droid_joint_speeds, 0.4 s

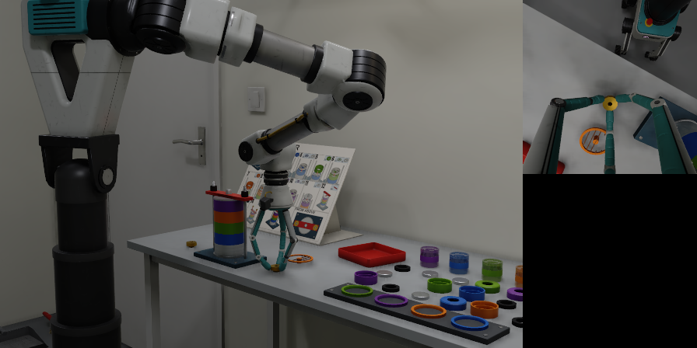R joints 65 54 -107 117 57 -66 4, 433 -229 816, 0 0 -100, 37 93 0, 24, tips 0 -18 199, 16 9 199, -16 9 199. Torso joints 496. Base. Camera -1041 -951 1283, 88 45 -14, 46 -89 -1

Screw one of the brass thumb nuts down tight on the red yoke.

[0.19, 0.13, 0.11, 0.26, 0.20, -0.23, -0.01, 0.95, 0.000, 0.000, 0.000, 0.000, 0.000, 0.000, 0.000, 0.000, 0.000, 0.000, 0.000, 0.000, 0.000]
